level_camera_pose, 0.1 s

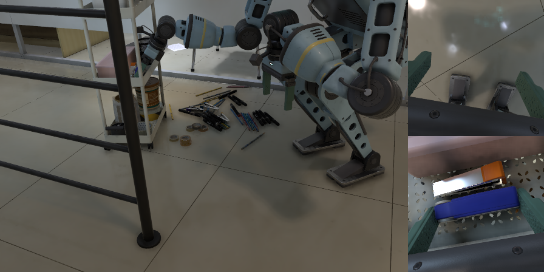R -276 503 1449, -58 80 12, 10 -7 99, 98. L 190 449 996, 0 100 0, -35 0 93, 110. Camera 812, -2 49 87, 100 4 0
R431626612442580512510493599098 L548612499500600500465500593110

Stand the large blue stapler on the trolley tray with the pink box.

R431626612442580512510493599110
